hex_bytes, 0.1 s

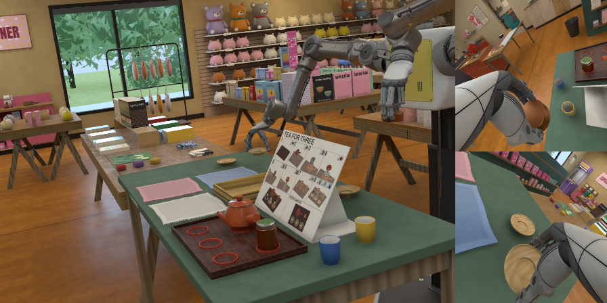R 91 519 2338, -2 100 1, -85 -3 52, 96, tips 9 -7 134, 25 108 136, 7 103 135, -11 102 131. L 440 240 1358, 0 100 0, 53 0 85, 51, tips 13 -15 134, 25 -82 135, 7 -83 135, -11 -47 60. Base. Camera 593, -2 21 98, 99 11 0

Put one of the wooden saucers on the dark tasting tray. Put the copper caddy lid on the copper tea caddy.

89B7A77E98097FA785374800800800800800800800800800800800800800800800800800800A61800800800800800800800800800800800800800800800
